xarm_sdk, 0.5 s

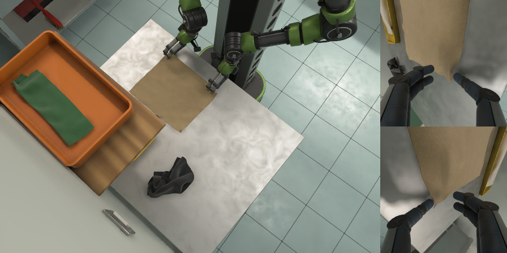R 252 -120 858, 63 -25 -74, 77 2 64, 37, tips 0 -28 145, 12 26 146, -12 26 146. L 252 122 858, 64 0 -77, -76 5 -64, 37, tips 0 27 145, 12 -26 146, -12 -27 147. Base. Camera 729 413 2141, -21 -19 -96, -66 75 0
right.set_servo_cartesian([251.9, -120.0, 857.9, 138.9, 11.9, 81.3])
right.set_gripper_position(248)
right.move_thumb(0.0, -27.7, 145.2)
right.move_index(11.5, 26.4, 146.5)
right.move_middle(-11.5, 26.0, 146.3)
left.set_servo_cartesian([251.8, 122.3, 858.0, -140.0, 1.8, -92.4])
left.set_gripper_position(248)
left.move_thumb(0.0, 27.4, 145.3)
left.move_index(11.5, -26.3, 146.5)
left.move_middle(-11.5, -26.7, 146.6)
base.move(0.0, 0.0, 0.0)

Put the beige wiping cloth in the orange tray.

right.set_servo_cartesian([243.4, -119.6, 876.0, 142.6, 8.7, 84.1])
right.set_gripper_position(250)
right.move_thumb(0.0, -28.0, 146.0)
right.move_index(11.5, 26.2, 146.5)
right.move_middle(-11.5, 26.1, 146.1)
left.set_servo_cartesian([244.2, 121.9, 874.8, -143.2, 1.2, -91.3])
left.set_gripper_position(249)
left.move_thumb(0.0, 27.3, 145.4)
left.move_index(11.5, -26.8, 146.1)
left.move_middle(-11.5, -27.3, 146.5)
